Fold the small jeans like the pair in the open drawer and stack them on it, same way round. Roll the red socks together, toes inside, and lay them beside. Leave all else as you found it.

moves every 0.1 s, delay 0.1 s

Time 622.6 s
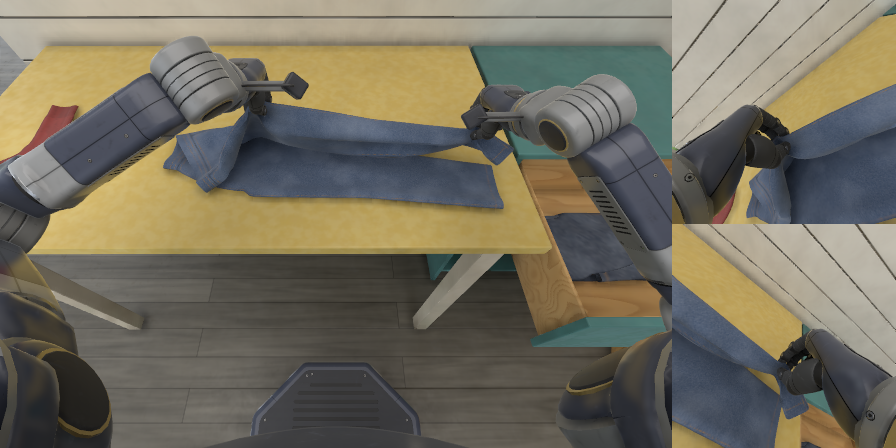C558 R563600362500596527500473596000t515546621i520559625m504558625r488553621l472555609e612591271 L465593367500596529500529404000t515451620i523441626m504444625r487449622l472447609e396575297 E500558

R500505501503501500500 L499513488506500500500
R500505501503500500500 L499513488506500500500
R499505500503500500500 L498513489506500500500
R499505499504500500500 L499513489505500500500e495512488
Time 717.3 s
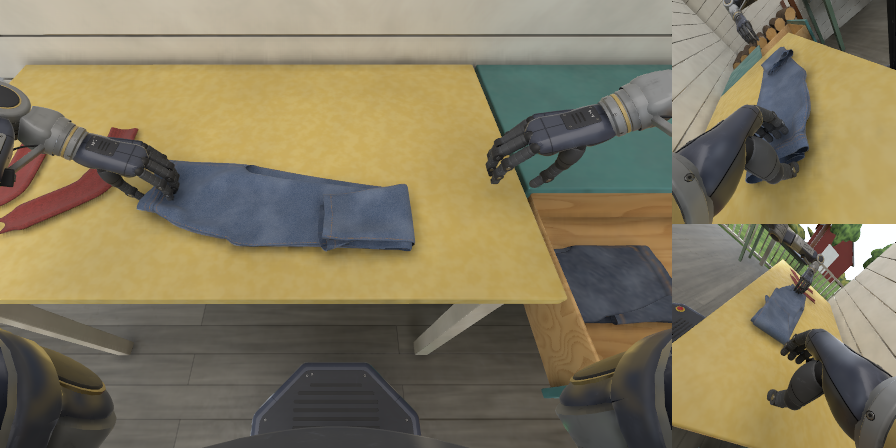C558 R576601336482598501402482504060t515509624i521584625m504584625r487584622l472587609e621574265 L409622343517599500401517500048t514485624i521422625m504422625r487421621l473419609e382583272 E500558

hold
hold
L500500499
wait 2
L501500499
L501501499
hold
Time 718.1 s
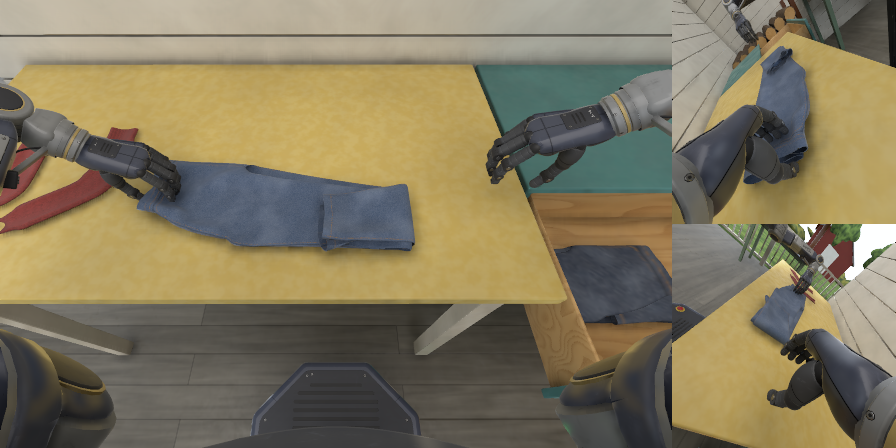C558 R576601336482598501402482504060t515509624i521584625m504584625r487584622l472587609e621574265 L409623343517598500402517500048t514485624i521422625m504422625r487421621l473419609e382584272 E500558

hold
hold
L500500499t501500500
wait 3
L501500499t501496500i500502500m500501500r500506500l500506500
L502500499t501487498i500506499m500504499
L503500499t502477495i499512498m500507498r500505500
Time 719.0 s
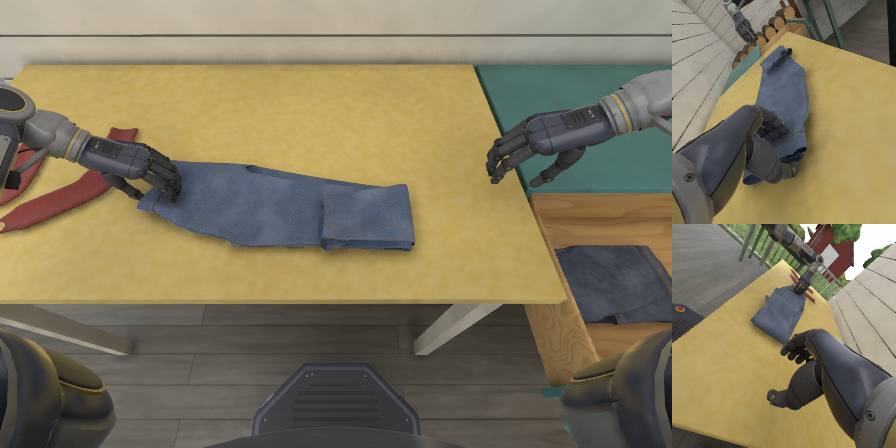C558 R576601336482598501402482504060t515509624i521584625m504584625r487584622l472587609e621574265 L409623343517599500401517500045t515483624i521423625m504422625r487424621l473422609e382584272 E500558

L504499499t503466489i499519496m500511497r500504500l500503500
L504499499t504465485i499521495m501513497r500505500l500505500
L503500499t502480492i500513497r500506500l500506500
L503500499t500493498m500506500r500507500l500507500
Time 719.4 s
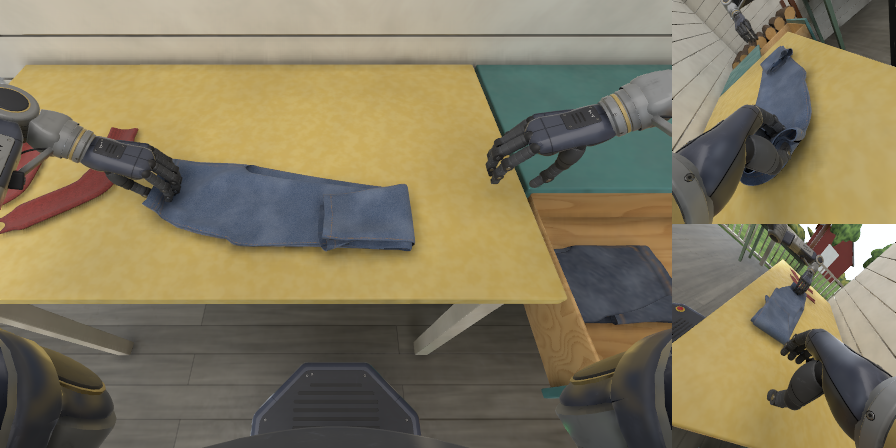C558 R576601336482598501402482504060t515509624i521584625m504584625r487584622l472587609e621574265 L411623343517599500401517500002t517453616i520437623m504435622r487430621l473428609e382585272 E500558

L504499499t500500502i500508499m500503501r500507500l500506500
L503499499t499505503i500505499m500502501r500506500l500506500
Lt499506504i500504500m500501501r500504500l500505500
Lt499506503i500502500r500504500l500504500
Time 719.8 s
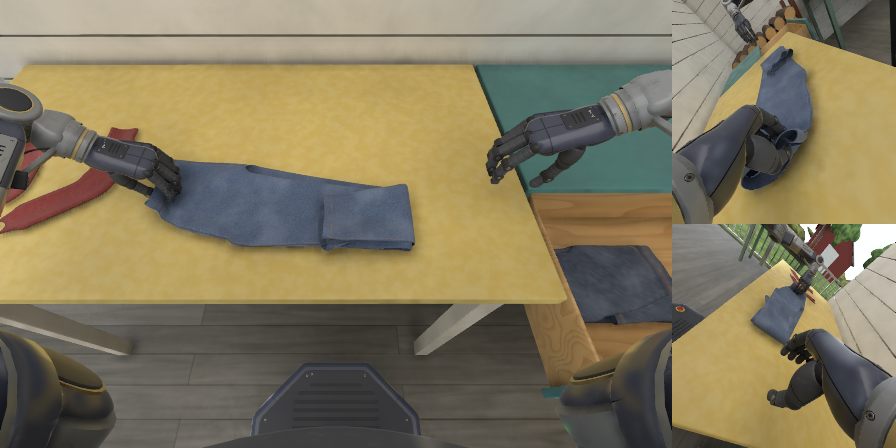C558 R576601336482598501402482504060t515509624i521584625m504584625r487584622l472587609e621574265 L412623343517599500401517500004t516457620i521439624m504438624r487438622l473436609e382585272 E500558

Lt499505502i500500501
Lt500504502r500503500l500502500
Lt500503501
Lt500503501
Ll500501500
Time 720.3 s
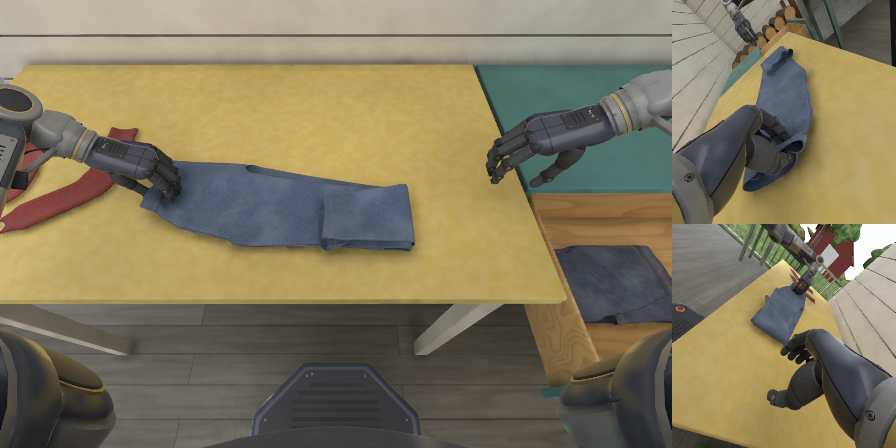C558 R576601336482598501402482504060t515509624i521584625m504584625r487584622l472587609e621574265 L412623343517598500402517500012t515465624i521439625m504438624r487442622l473440609e382585272 E500558

L501500499t500497499i500502499m500502500
L502500499500500501500t501489496i500506498m500504499
L503500499500500503500t502477491i500512496m500507498
L503500499500500503500t504468483i499517493m500509496
L503500499501500503500t505468482i499518492m500509496r500501500l500501500
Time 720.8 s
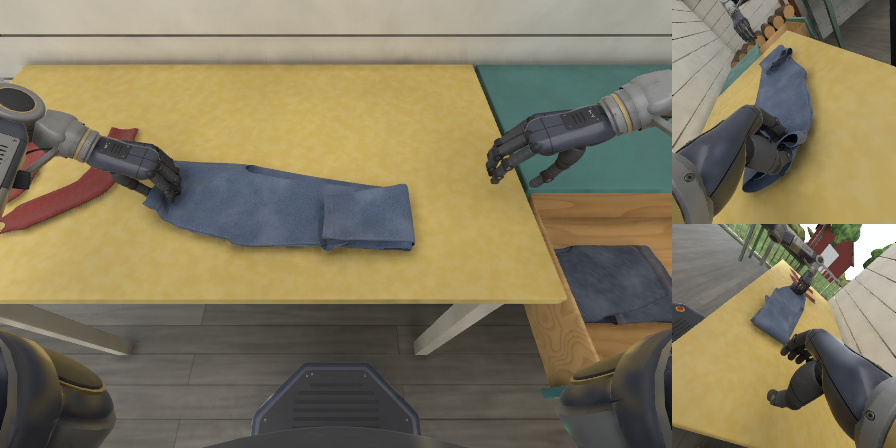C558 R576601336482598501402482504060t515509624i521584625m504584625r487584622l472587609e621574265 L413623343515599499401515500003t516459621i521442624m504441624r487442622l473441609e382585272 E500558

L503500499501500503500i499519492m500509497r500502500
L503501499500500503500t506470482i499520492l500502500
L503501499t505469481i499521491m501510496r500502500l500502500
L503500500500500502500i500522491m501510496r500503500l500502500
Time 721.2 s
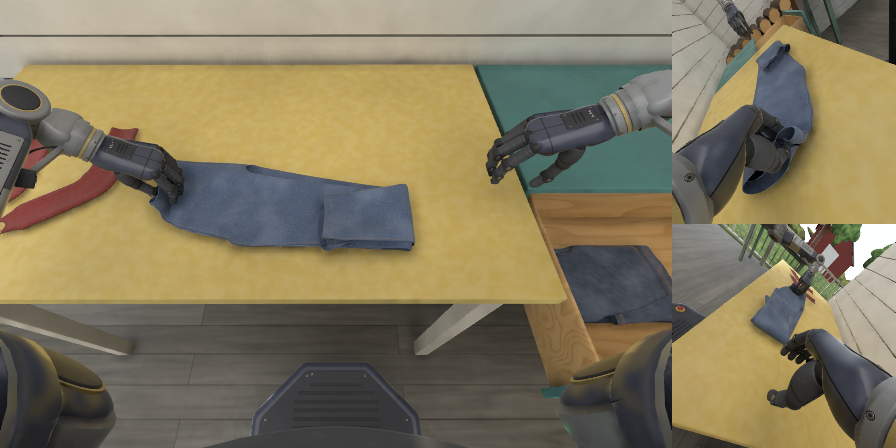C558 R576601336482598501402482504060t515509624i521584625m504584625r487584622l472587609e621574265 L414624343511599500401511500000t514456621i517441624m503443624r487444622l473442609e382585271 E500558

L502501500l500502500
L501501499t506468481i500523490m501511496
Lt504469481r501502500l500502500
L500502499m501511495
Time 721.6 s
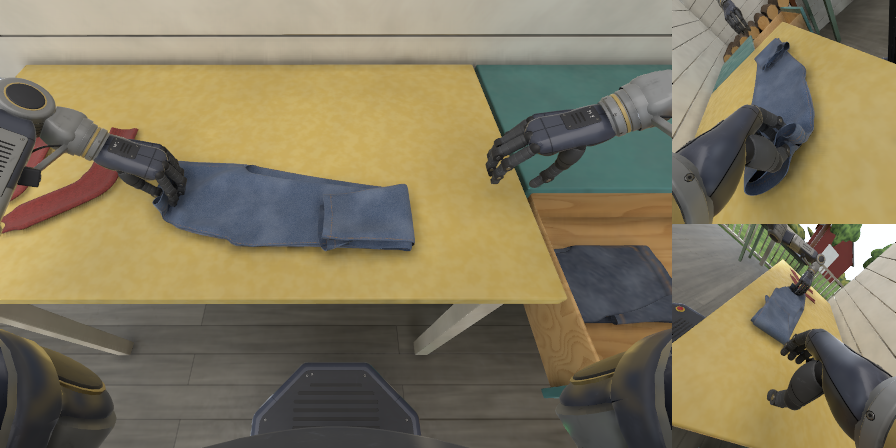C558 R576601336482598501402482504060t515509624i521584625m504584625r487584622l472587609e621574265 L415624343509600500400509500000t517455621i527443625m504443624r487446622l473444609e382585272 E500558

Lt505469481
L500502499i495523490
hold
hold
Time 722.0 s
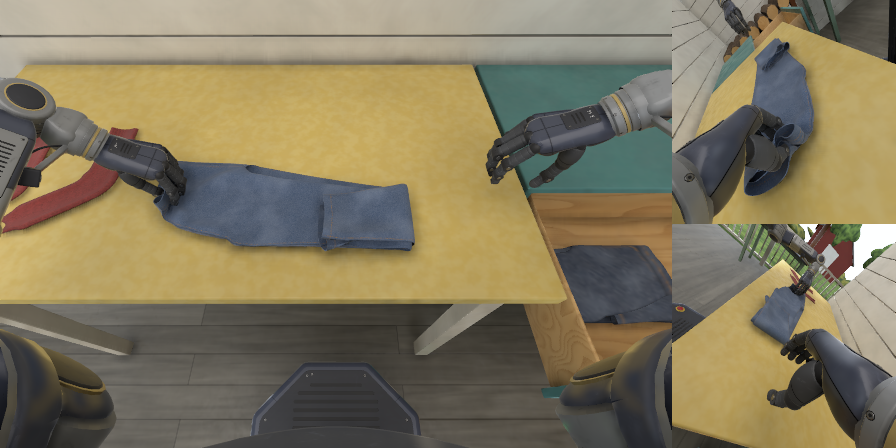C558 R576601336482598501402482504060t515509624i521584625m504584625r487584622l472587609e621574265 L415624343509600500400509500000t515454620i522441625m504443625r488447622l473446609e382585272 E500558

Lt507469481i499525489m501513494l500501500
Lr500501499
L500499499
L500497499r500502500
L501494499
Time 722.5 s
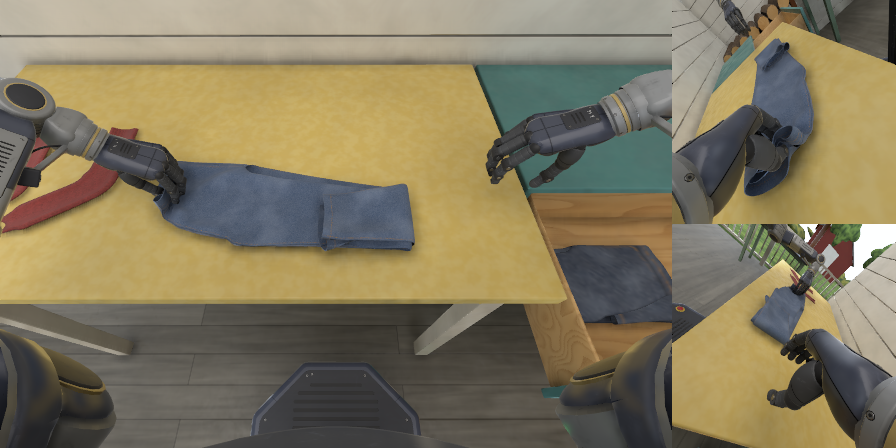C558 R576601336482598501402482504060t515509624i521584625m504584625r487584622l472587609e621574265 L415623343509600500400509500000t513454621i521441626m503442625r488447622l473447609e382585272 E500558

L502488499500500501500
L502485499t507468480
L502484499i499526488r500501499
L502484499500500501500
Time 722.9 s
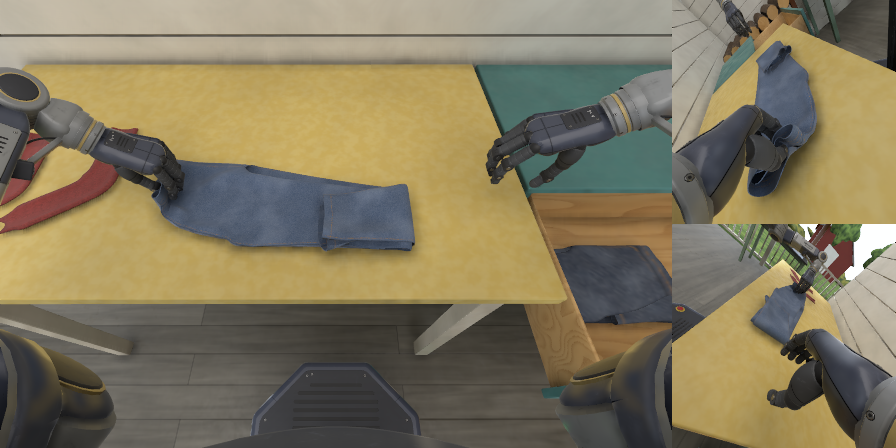C558 R576601336482598501402482504060t515509624i521584625m504584625r487584622l472587609e621574265 L415619343508600500400508500000t513454621i521441626m503442625r488448622l473447609e382583272 E500558

L502484499
L502486499
L502489499
L501493499
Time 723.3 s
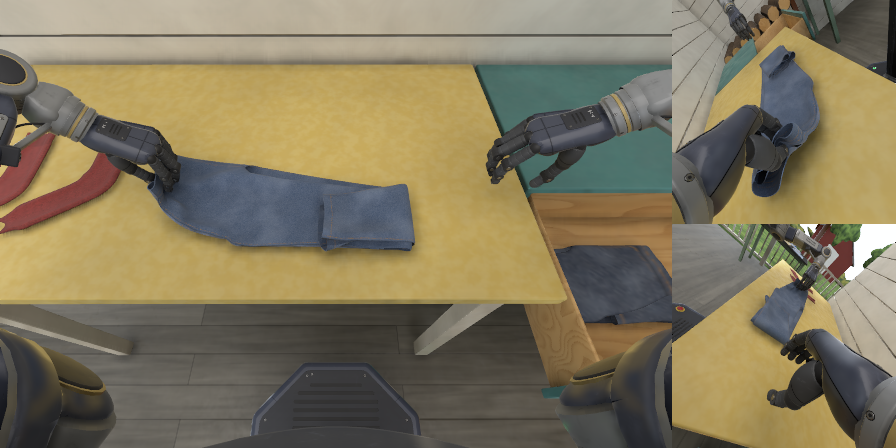C558 R576601336482598501402482504060t515509624i521584625m504584625r487584622l472587609e621574265 L416613343507600500400507500000t514454621i521441626m503442625r488448622l473447609e381581273 E500558

Le499496501
hold
hold
hold
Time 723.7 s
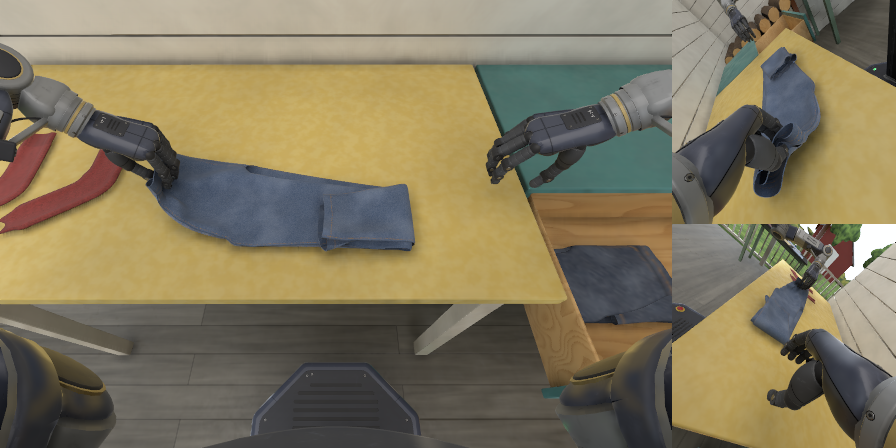C558 R576601336482598501402482504060t515509624i521584625m504584625r487584622l472587609e621574265 L416611343507600500400507500000t514454621i521441626m503442625r488448622l473447609e381579273 E500558

L502496499500500501500
L504493499
L506489499
L508486498500500501500
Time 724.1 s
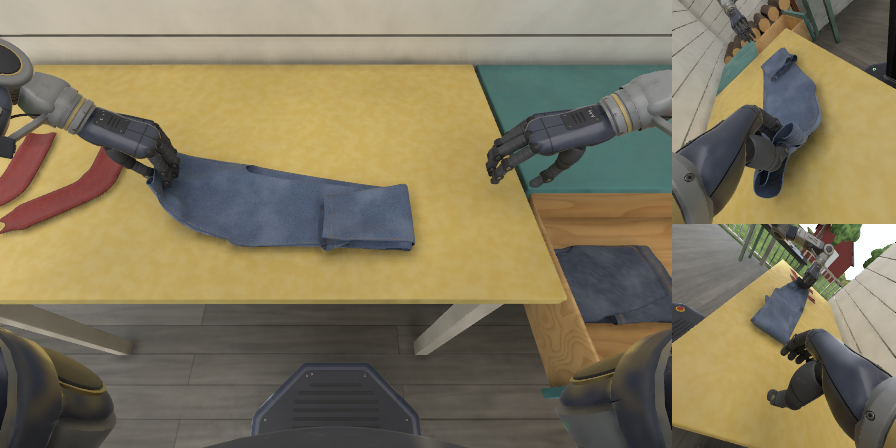C558 R576601336482598501402482504060t515509624i521584625m504584625r487584622l472587609e621574265 L418609343506600500400506500000t514454621i521441626m503442625r488448622l473447609e381579273 E500558

L511483498
L513480499501500501500
L517477499501500502500e499485507
L519475499500500502500
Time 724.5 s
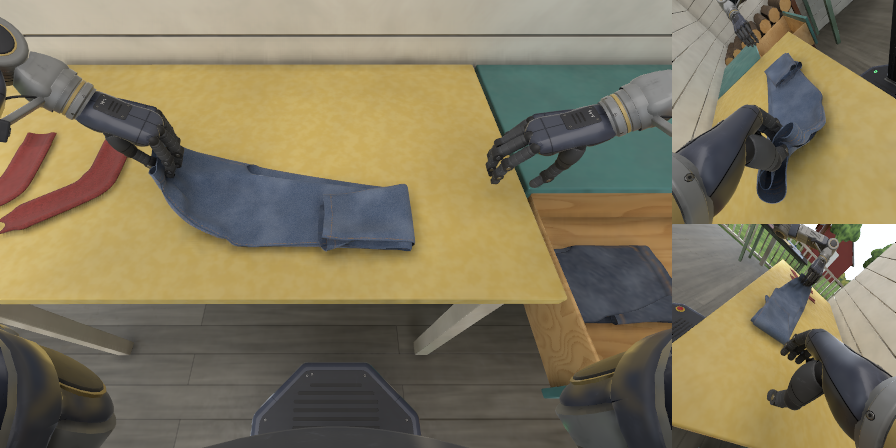C558 R576601336482598501402482504060t515509624i521584625m504584625r487584622l472587609e621574265 L424600342504600500400504500000t514454621i521441626m503442626r488448622l473447609e380574276 E500558

L520475498500500502500
L521477498500500502500
L522478499
L522479499500500502500l500501500
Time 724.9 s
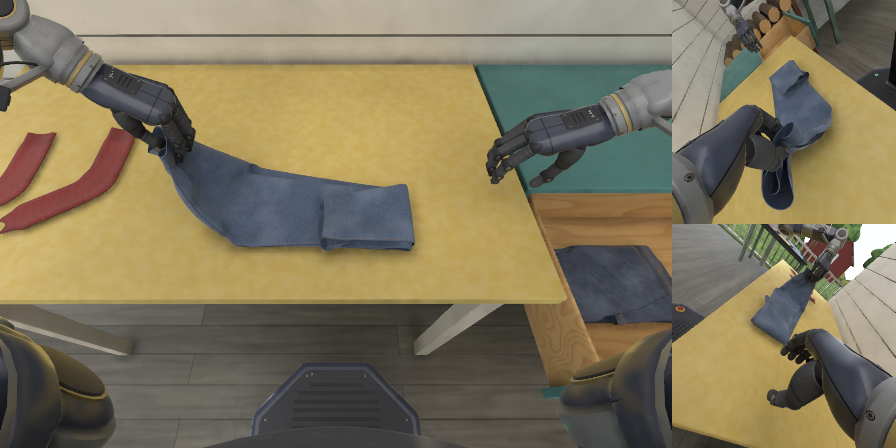C558 R576601336482598501402482504060t515509624i521584625m504584625r487584622l472587609e621574265 L432591342501600500400501500000t514454621i521441626m503442625r488448622l473447609e381570279 E500558

L523481499500500503500
L524482498501500503500e505483512
L525482498501499503500
L527482498500499504500
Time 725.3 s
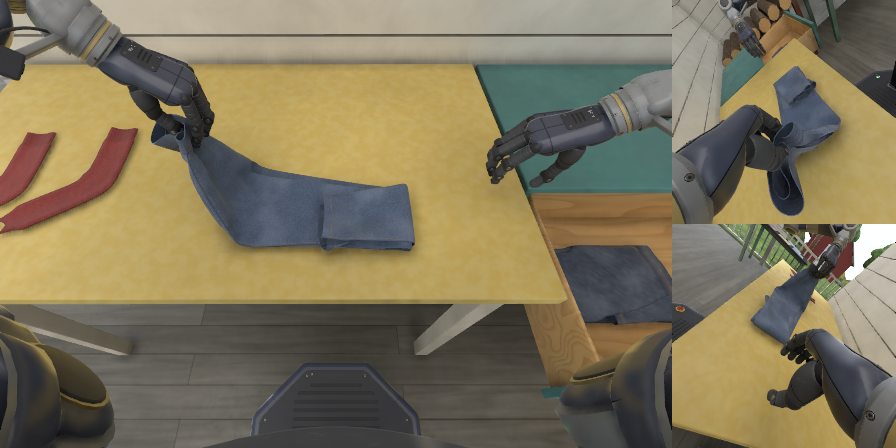C558 R576601336482598501402482504060t515509624i521584625m504584625r487584622l472587609e621574265 L443582342496600500400496500000t514454621i521441626m503442625r488448622l473448609e384562286 E500558

L528482498500499505500
L529483498500499505500
L529485498500499504500e515481518
L529487498500499504500e515480516
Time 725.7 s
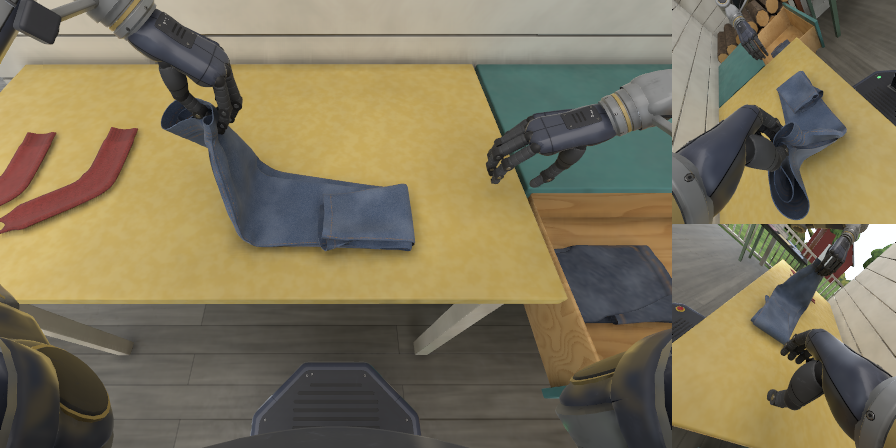C558 R576601336482598501402482504060t515509624i521584625m504584625r487584622l472587609e621574265 L454576342490599500401490499000t514454621i521441626m503442625r488448622l473448609e388556291 E500558

L529489498500499504500
L530492499501499504500
L529496499501499505500
L528501498500499505500
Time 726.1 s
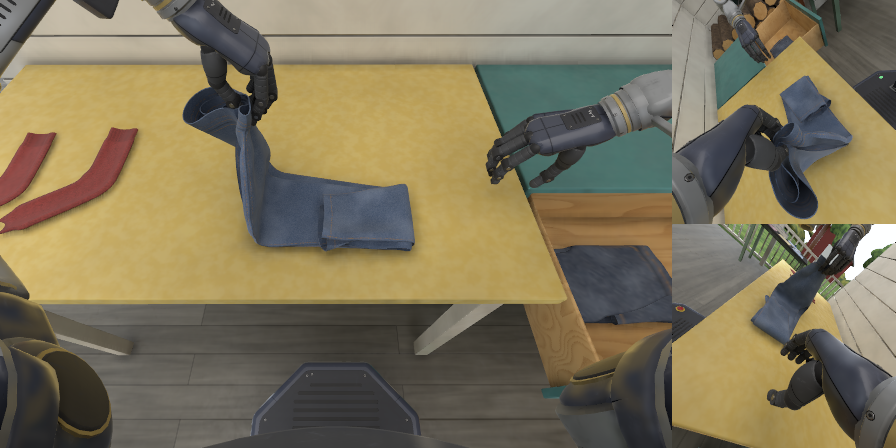C558 R576601336482598501402482504060t515509624i521584625m504584625r487584622l472587609e621574265 L469572341482598500402482497000t514454621i521441626m503442625r488449622l473448609e397548300 E500558

L528505498500499505500e521490515
L528509499500499505500e521492514
L528512499500499505500e524494515
L528514499500499505500e524496514
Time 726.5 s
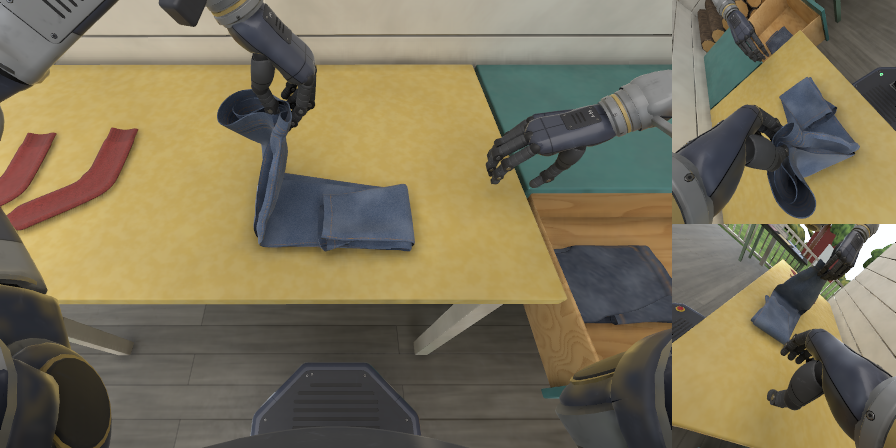C558 R576601336482598501402482504060t515509624i521584625m504584625r487584622l472587609e621574265 L481576341474597499404474496000t514454621i521441626m503442625r488449622l473448609e406544307 E500558

L528516499500499505500
L528516498500499505500
L527516498500499505500
L526516498501499504500
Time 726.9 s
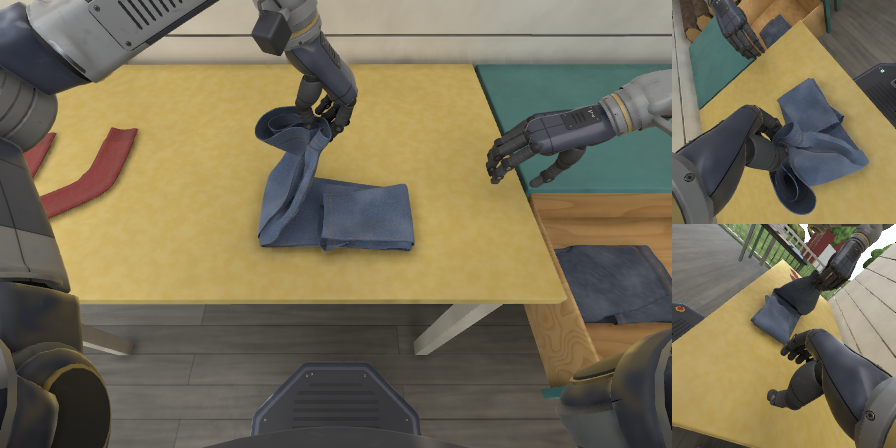C558 R576601336482598501402482504060t515509624i521584625m504584625r487584622l472587609e621574265 L493583341466594498406466494000t514454621i521442626m503442625r488449622l473448609e418544313 E500558

L525516499501499504500e526499509
L525516499500499505500
L525516499500499504500
L524517498500499504500
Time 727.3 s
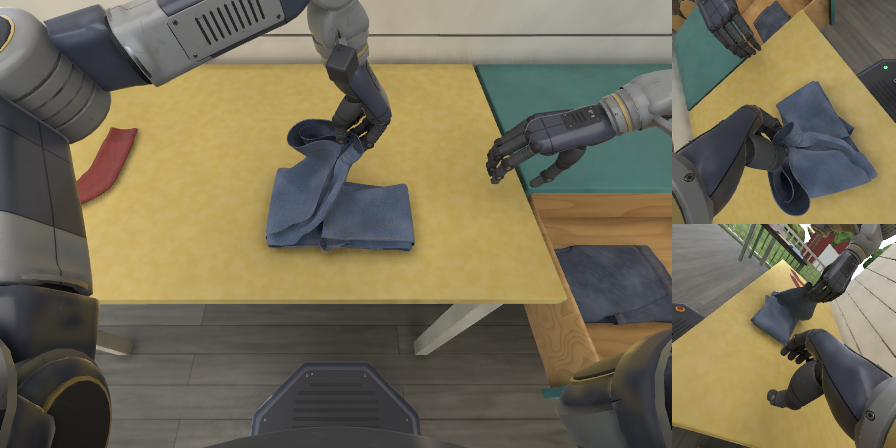C558 R576601336482598501402482504060t515509624i521584625m504584625r487584622l472587609e621574265 L504591341460591497409460493000t514454621i521442626m503442625r488449622l473448609e430544316 E500558

L521516498500499504500
L518515498500499503500
L515512499500499502500
L512510499500499502500e516500501
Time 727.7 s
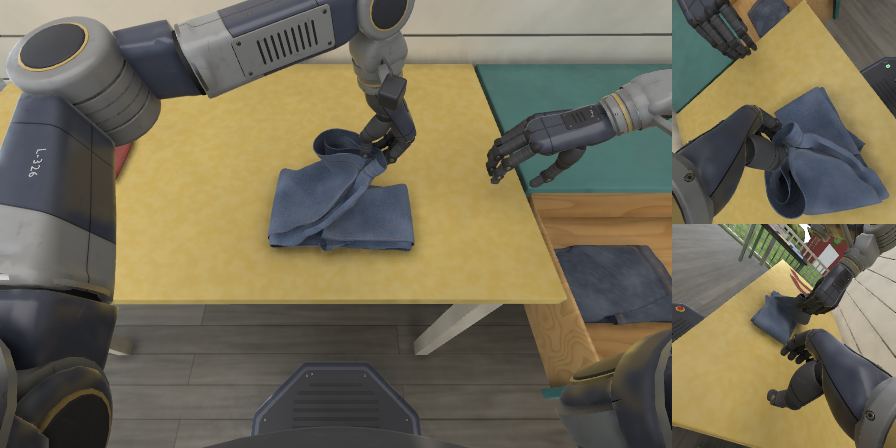C558 R576601336482598501402482504060t515509624i521584625m504584625r487584622l472587609e621574265 L512597341455589496411455492000t514454621i521442626m503442625r488449622l473448609e438546318 E500558

L508507499501500502500e514499501
L505504499501500501500
L503502499
hold
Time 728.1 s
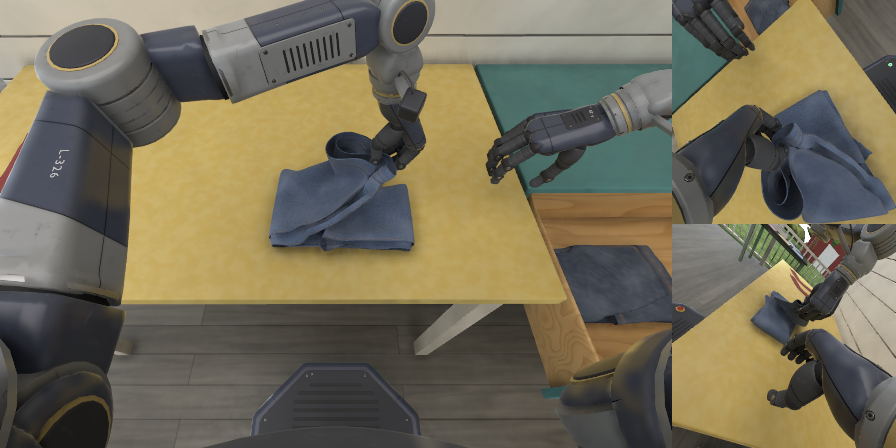C558 R576601336482598501402482504060t515509624i521584625m504584625r487584622l472587609e621574265 L516600341453588496412453491000t514454621i521442626m503442625r488449622l473448609e444547319 E500558

L499499499500500500500
hold
hold
L501500498500502501500
L503501498500503503500
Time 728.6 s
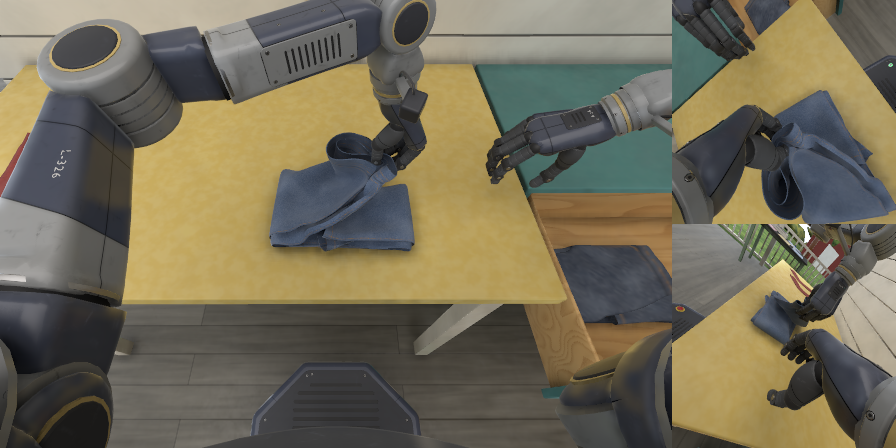C558 R576601336482598501402482504060t515509624i521584625m504584625r487584622l472587609e621574265 L516600341453588496412452492000t514454621i521442626m503442625r488449622l473448609e444547319 E500558

L505503498500505505500
L506504498500507506500
L508506497500509508500
L510507496500511509500
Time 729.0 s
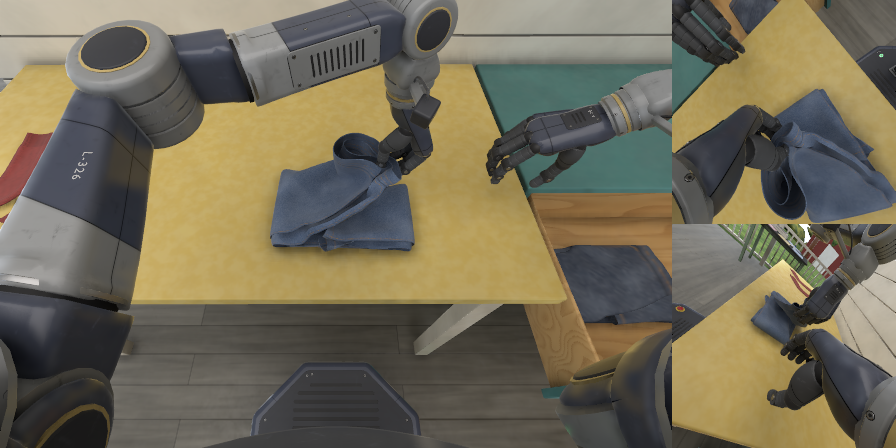C558 R576601336482598501402482504060t515509624i521584625m504584625r487584622l472587609e621574265 L519602341444583501417444501000t514454621i521442626m503442625r488449622l473448609e453547318 E500558

L511509496501511510500
L512510497501511510500
L512511497502511510500
L512512496502511509500
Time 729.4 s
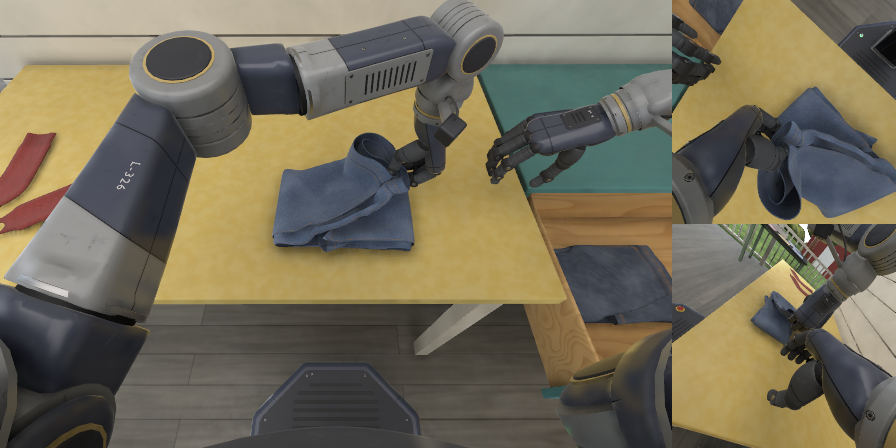C558 R576601336482598501402482504060t515509624i521584625m504584625r487584622l472587609e621574265 L523606340435575510426434512000t514454621i521442626m503442625r488449622l473448609e463548317 E500558

L510512496502509508500
L508510497502507507500
L506507498502506505500
L504505498502504504500
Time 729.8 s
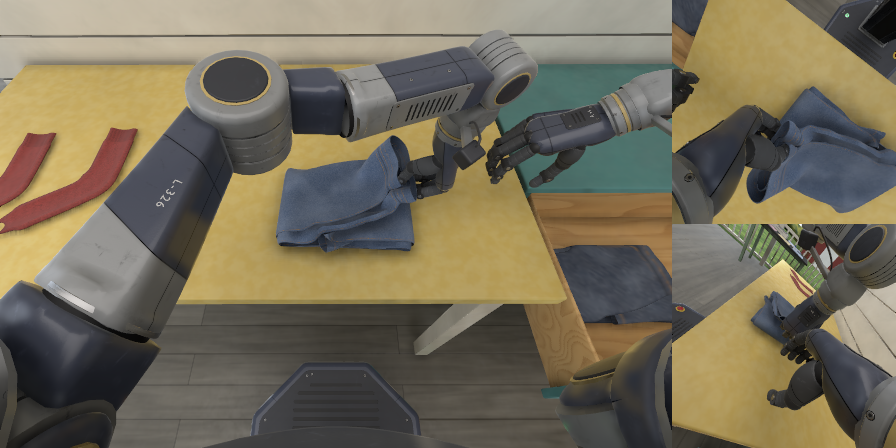C558 R575601336482598501402482504060t515509624i521584625m504584625r487584622l472587609e621574265 L527611339428566521437425519000t514454621i521441626m503443625r488449622l473448609e475551313 E500558

L502502498501502502500
hold
hold
L499499499
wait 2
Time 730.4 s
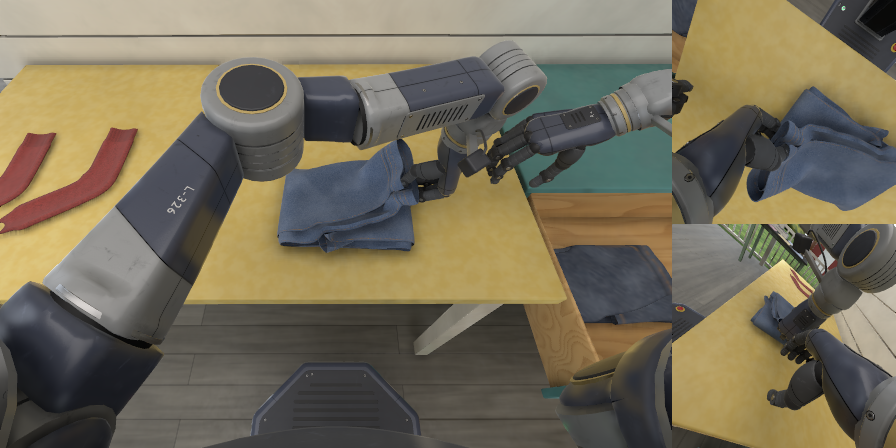C558 R575601336482598501402482504060t515509624i521584625m504584625r487584622l472587609e621574265 L528612339427564524439423520000t514454621i521441626m503443625r488449622l473448609e478552312 E500558

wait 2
R503499499 L500503498
R506499500 L501507496e501501498
R507499500 L501507496500501499500
R507499499 L500504497
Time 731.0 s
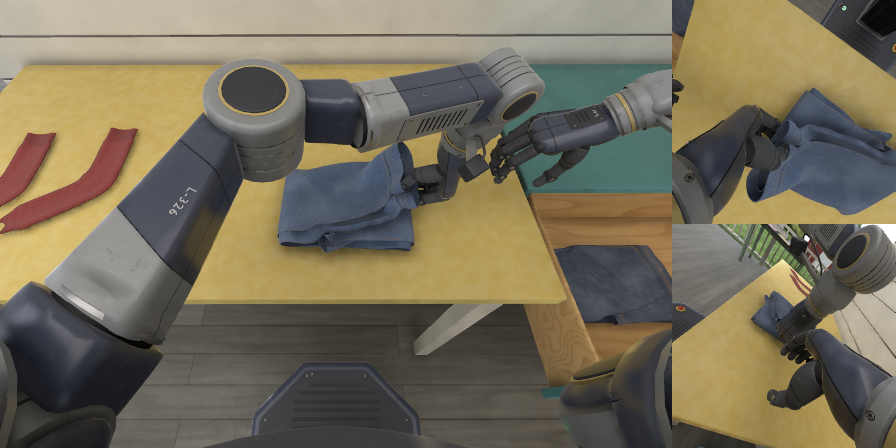C558 R577601336482598501402482504060t515509624i521584625m504584625r487584622l472587609e621574265 L529614339427564524439423520000t514454621i521441626m503443625r488449622l473448609e479552311 E500558

R508499499 L500502498t505476488i499520492m501511496r500499500l500498500
R508500499 Lt502496498i499508497m501503498r500494500l500494500
R508500499 Lt501510503i498500499m501499499r500492500l500493500
R508500499 L500498499t500512503i497499499m501498499r500493500l500494500
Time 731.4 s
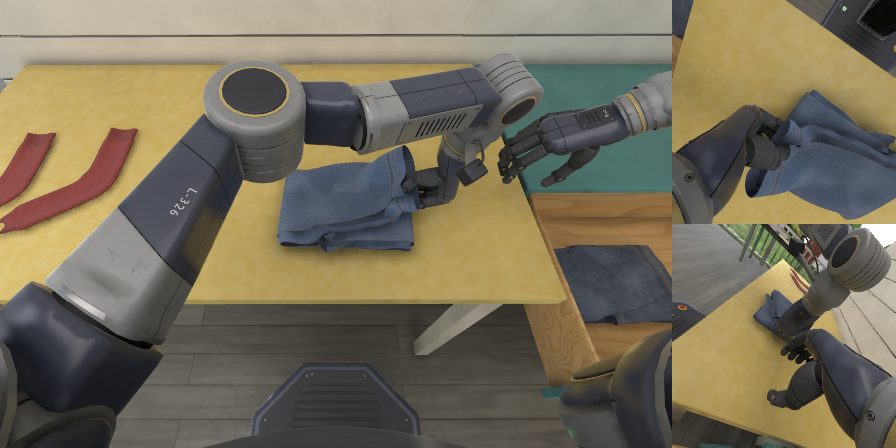C558 R581601336482598501402482504060t515509624i521584625m504584625r487584622l472587609e621574265 L529615338428565524439424520000t515456622i523442626m503442626r488445622l473444609e478553311 E500558

R507500499 Lt501514503i498496500m501496500r500494500l500493500
R507500499 L500497498t500511501m500496500
R506499499 Lt500506500i500495500m500495500r500496500l500494500
R505499499 L500497498t500502500r500497500
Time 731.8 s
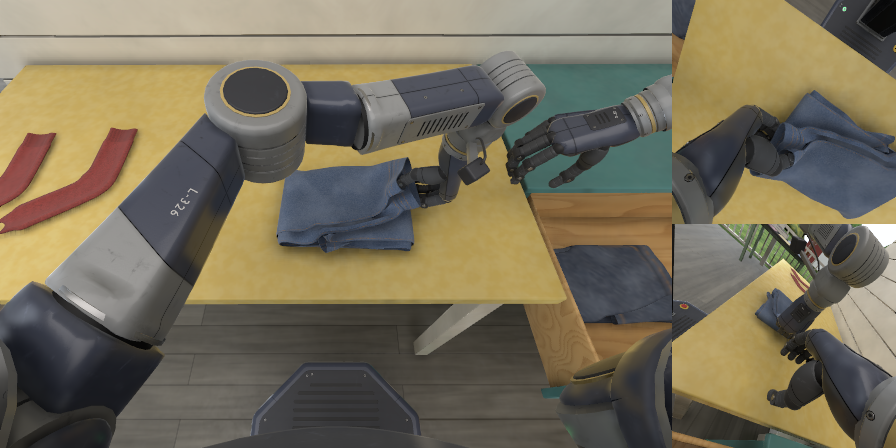C558 R585602336482598501402482504060t515509624i521584625m504584625r487584622l472587609e621574265 L530614338428565524439424520018t515471625i520438626m504438625r488438622l473436609e479552311 E500558

R504499499 L504497498
R503499499 L508496497r500499500
R503499499 L512494495
R502499499e501495500 L515493494r500499500l500499500
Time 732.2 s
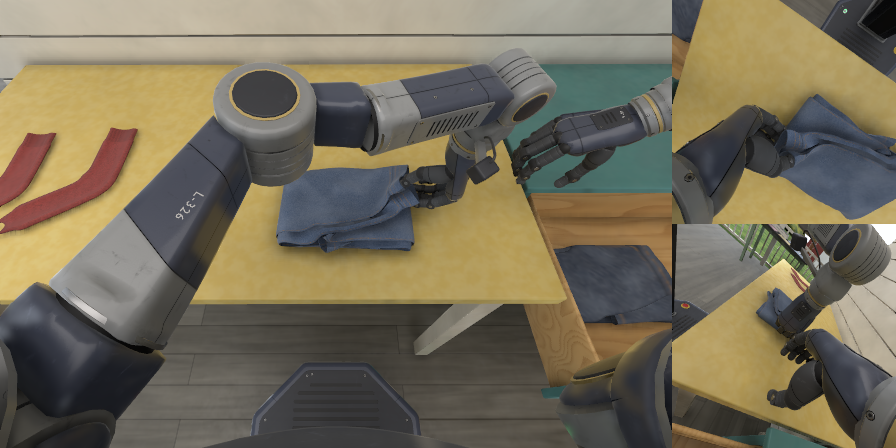C558 R587602336482598501402482504060t515509624i521584625m504584625r487584622l472587609e621573265 L532613338428565524439424520021t515472625i521435625m504435625r488435622l473433609e481552310 E500558

R501499499e501495500 L513492495
Re500499501 L509491496t500501500i500499500m500498500r500498500l500498500
L503490498499498497500r500499500l500499500
L499488500498497493500t500502500i500498500m500498500r500498500l500498500
